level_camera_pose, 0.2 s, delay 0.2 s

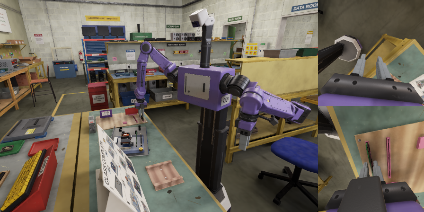R -156 571 1355, 0 100 0, -93 0 -36, 16. L 362 423 659, 0 100 0, -63 0 -78, 33. Base. Camera 599, -1 34 94, 100 2 0
R461643589500600500407500464016 L591606415500600500437500422033 B500500500

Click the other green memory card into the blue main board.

R461643589500600500407500464000
